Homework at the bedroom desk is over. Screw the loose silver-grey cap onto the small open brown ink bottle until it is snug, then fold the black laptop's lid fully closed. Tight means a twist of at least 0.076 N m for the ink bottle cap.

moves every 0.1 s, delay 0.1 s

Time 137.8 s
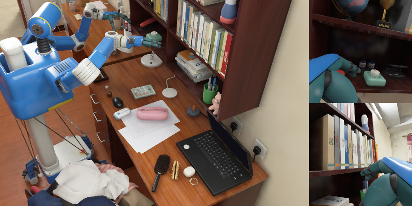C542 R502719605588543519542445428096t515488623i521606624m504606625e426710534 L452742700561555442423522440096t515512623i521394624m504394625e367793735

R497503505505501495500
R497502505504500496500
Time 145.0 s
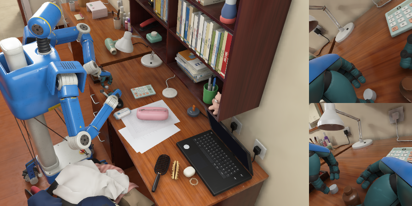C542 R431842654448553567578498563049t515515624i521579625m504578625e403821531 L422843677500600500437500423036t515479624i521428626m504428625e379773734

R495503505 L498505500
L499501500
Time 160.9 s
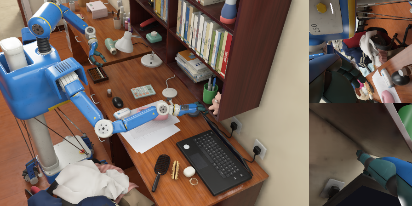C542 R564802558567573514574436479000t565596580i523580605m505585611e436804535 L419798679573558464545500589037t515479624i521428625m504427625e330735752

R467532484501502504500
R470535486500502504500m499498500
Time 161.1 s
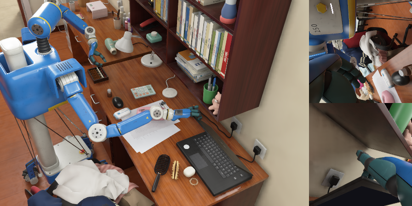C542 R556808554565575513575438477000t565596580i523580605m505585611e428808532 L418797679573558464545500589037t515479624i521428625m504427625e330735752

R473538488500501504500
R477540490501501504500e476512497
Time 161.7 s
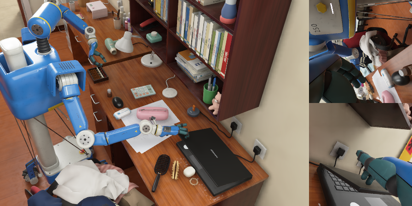C542 R541835547559580512580445474000t565596580i523580605m504584611e412818530 L419797678573558464545500589037t515479624i521428625m504427625e330735752

R496519500500501502500
R498513500
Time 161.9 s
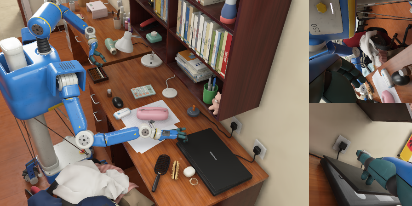C542 R540842547558581512580447474000t565596580i523580605m504584611e411820532 L419797678573558464545500589037t515479624i521428625m504427625e330735752

R498509500
R498505500
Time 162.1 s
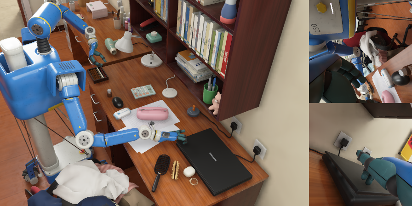C542 R540845547557582511581448473000t565596580i523580605m505583611e411821533 L419797678573558464545500589037t515479624i521428625m504427625e330735752

Rm500499500
hold
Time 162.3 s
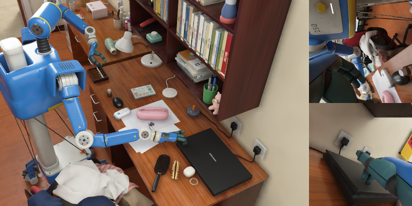C542 R539846547557581511581447474000t565596580i523580605m505584611e410821534 L419797679573558464545500589037t515479624i521428625m504427625e330735752

R500501500501500501500
hold
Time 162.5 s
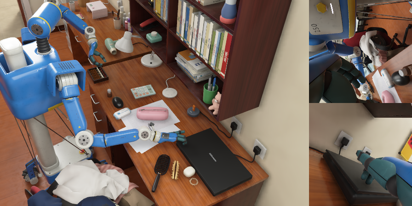C542 R539846547557581511581447474000t565596580i523580605m505585611e410822534 L418797679573558464545500589037t515479624i521428625m504427625e330735752

Rm499498500
R499496500
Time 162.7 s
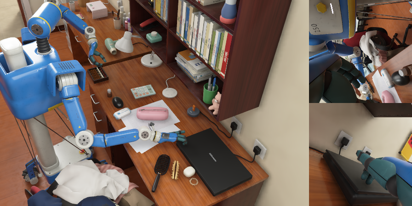C542 R539846547557581512581447473000t565596580i523580605m505585611e410821534 L418797679573558464545500589037t515479624i521428625m504427625e330735752

R499488500
R498476500
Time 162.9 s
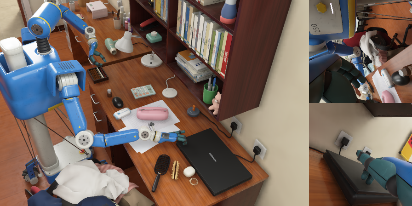C542 R539846547557582512581448473000t565596580i523580605m505584611e410821534 L418797679573558464545500589037t515479624i521428625m504427625e330735752

R495467501501501499500m500500501
R488463503502501496500m500501500
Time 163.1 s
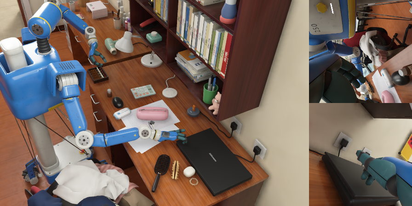C542 R539842547556582512581448473000t565596580i523580605m504583611e410820532 L419798678573558464545500589037t515479624i521428625m504427625e330735752

R480464504503502492500
R473466505504503489500e472513505
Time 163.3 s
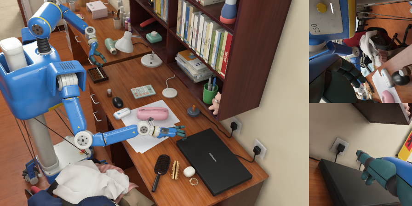C542 R537834547558580512580447472000t565596580i523580605m504583611e409819531 L419797678573558464545500589037t515479624i521428625m504427625e330735752

R469469506505503488500e469516511
R471472506505503489500e471517514
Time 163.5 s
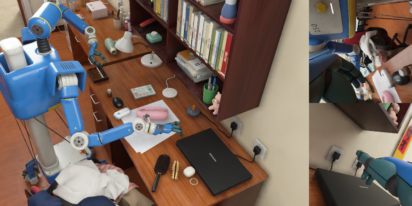C542 R532827548565575513575441468000t565596580i523580605m504584611e403822532 L419797678573558464545500589037t515479624i521428625m504427625e330735752

R476477505504502491500e477514515
R484484503503501493500e485509511
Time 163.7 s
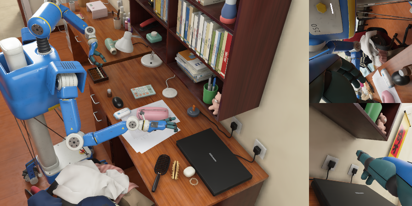C542 R526821550571569514569437464000t565596580i523580605m504584611e396826535 L419797678573558464545500589037t515479624i521428625m504427625e330735752

R492492502
R498498500
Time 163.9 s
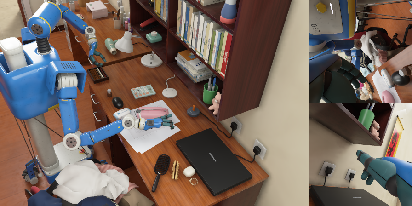C542 R523817551575565515565434462000t565596580i523580605m504584611e393828537 L419797679573558464545500589037t515479624i521428625m504427625e330735752

hold
hold
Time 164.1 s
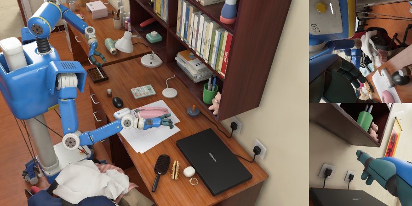C542 R522817551575564515564434462000t565596580i523580605m504584611e392828537 L419797679573558464545500589037t515479624i521428625m504427625e330735752

R499498500
hold
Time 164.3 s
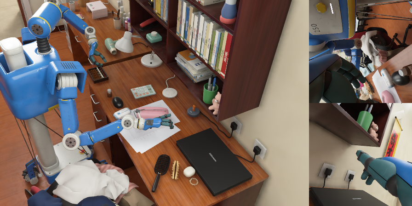C542 R522817550575564515564434462000t565596580i523580605m504584611e392828537 L419797679573558464545500589037t515479624i521428625m504427625e330735752

hold
hold
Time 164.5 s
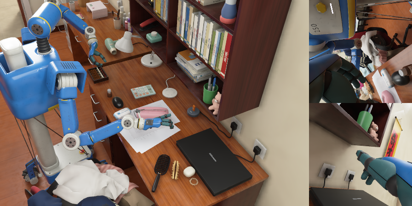C542 R522817551575564515564434462000t565596580i523580605m504584611e392828537 L419797679573558464545500589037t515479624i521428625m504427625e330735752

hold
hold
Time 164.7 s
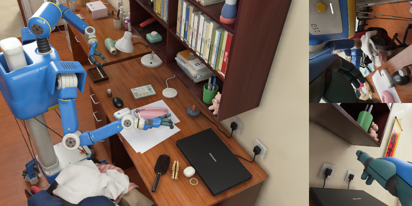C542 R522817551575564515564434462000t565596580i523580605m504584611e392828537 L419797679573558464545500589037t515479624i521428625m504427625e330735752

hold
hold
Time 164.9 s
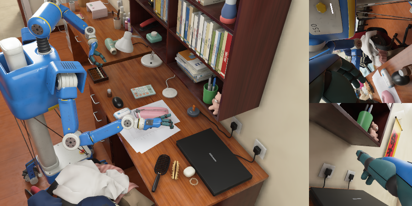C542 R522817551575564515564434462000t565596580i523580605m504584611e392828537 L419797679573558464545500589037t515479624i521428625m504427625e330735752

hold
hold
L499499500
done
